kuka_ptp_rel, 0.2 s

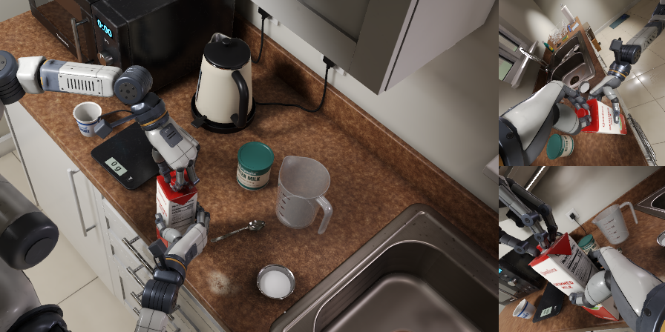R joints 1 19 -29 116 15 -28 82, 451 31 130, 30 92 -26, 95 -30 2, 61, tips 15 10 124, 21 86 125, 5 85 126, -12 86 122, -27 88 110. L joints 98 40 -88 93 115 -61 -31, 453 37 238, 2 -4 -100, -16 99 -4, 14, tips 18 -32 124, 24 -57 125, 6 -65 125, -9 -41 58, -21 -40 52. Torso joints 678. Camera 4 -556 1248, 46 41 -79, 74 -67 8

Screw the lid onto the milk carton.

R: GRIP(45.8)
L: PTP_REL {A1 -0.01, A2 -0.02, A3 0.00, A4 -0.05, A5 0.01, A6 -0.01, A7 -0.03}
L: GRIP(11.1)
L: SET_thumb({thumb_x 1.0, thumb_y 20.9, thumb_z 7.0})
L: SET_index({index_x 2.1, index_y -10.5, index_z 2.7})
L: SET_middle({middle_x 0.0, middle_y -11.9, middle_z 3.8})
L: SET_ring({ring_x 0.0, ring_y 0.8, ring_z 1.3})
L: SET_little({little_x -0.2, little_y 0.8, little_z 1.7})
